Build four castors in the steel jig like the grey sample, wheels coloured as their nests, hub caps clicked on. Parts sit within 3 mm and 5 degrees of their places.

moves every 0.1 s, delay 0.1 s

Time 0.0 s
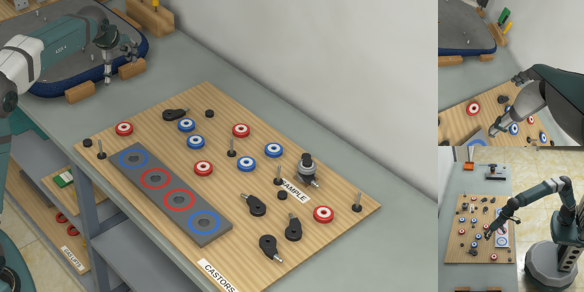C541 R431755618499600500540500592096t515488623i521606624m504606625e389695508

hold
Rm500498500
Ri498500500m500481499
Ri496500500m500456485
Ri495500500m501444462
Ri496500500m502457456
Rm502480467
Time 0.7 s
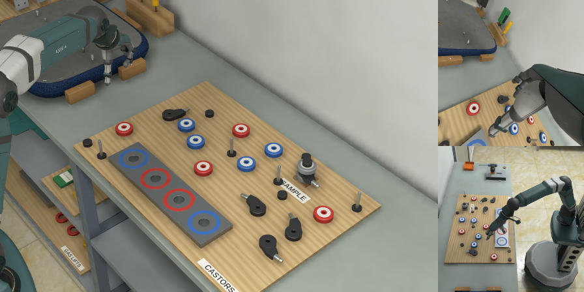C541 R431755618499600500540500592077t515488623i517605624m505554601e389695508

hold
Rm501498493
Rm500500495
B504500494
B514500480
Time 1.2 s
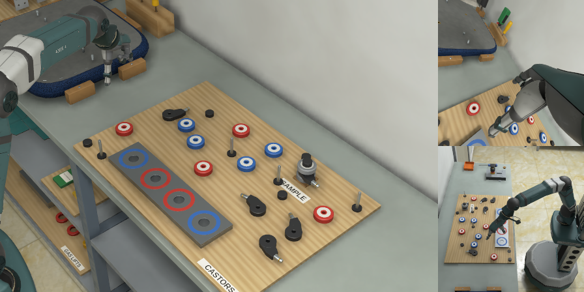C541 R432755617500600500540500592072t515488623i516605624m506544575e389695508

R502501500 B526499461
B537498446
R502500500 B542498438
B542498440
B536498447
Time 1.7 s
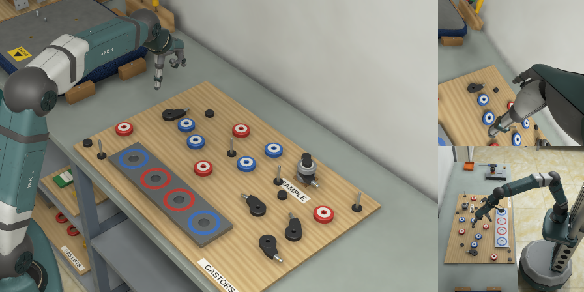C541 R470755611500600500555500584072t515488623i516605624m506544574e407695510

B526499461
B513499481
R497499500
hold
hold
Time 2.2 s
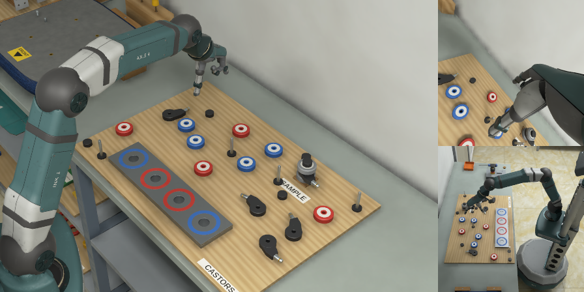C541 R491755605500600500562500578072t515488623i516605624m506544574e422695510

hold
hold
R503507498t500503501i500494501 B500500500
R507517497500501500500t500512501i500483501
R512530495500502500500
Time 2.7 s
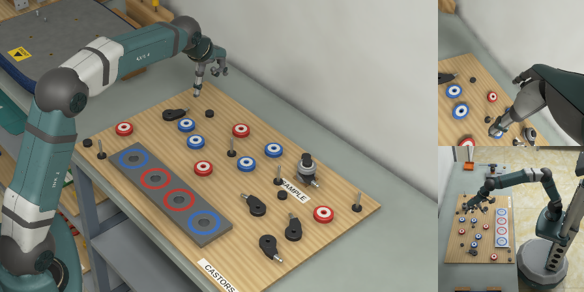C541 R492758604500600500563500578065t515491624i516598625m506544574e423695511

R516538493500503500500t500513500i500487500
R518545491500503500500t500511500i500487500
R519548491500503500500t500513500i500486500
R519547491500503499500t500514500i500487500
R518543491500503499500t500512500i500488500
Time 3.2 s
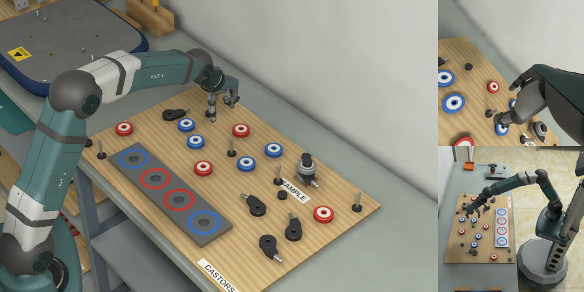C541 R500779601500600500566500575037t515509624i516577625m506544574e428698513

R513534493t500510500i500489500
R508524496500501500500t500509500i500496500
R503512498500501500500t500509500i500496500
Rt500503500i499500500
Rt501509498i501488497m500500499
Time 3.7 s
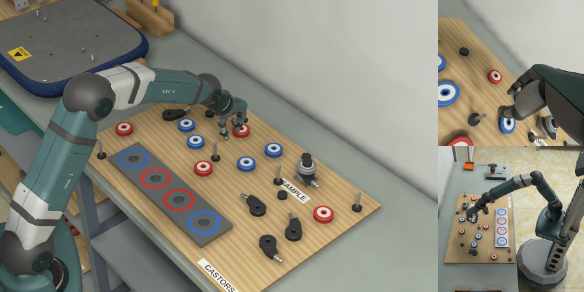C541 R505792599500600500568500573016t515525624i516567625m506544574e433702517

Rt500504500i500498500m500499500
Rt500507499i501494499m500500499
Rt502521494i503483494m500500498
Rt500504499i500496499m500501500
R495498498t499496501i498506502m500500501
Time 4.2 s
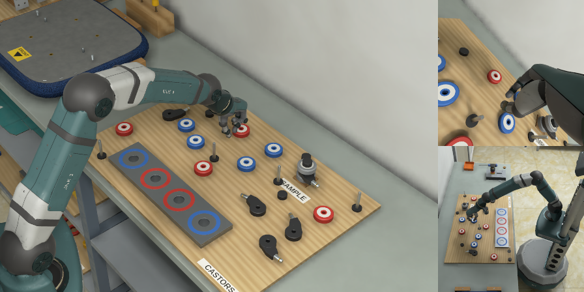C541 R505792599500600500568500573000t517540621i518552622m506544572e433702517

R488496495500499500500i497512504
R479495491500498500500t499493502
R474496488500498500500
R477501490500498500500
R484505493i500501500
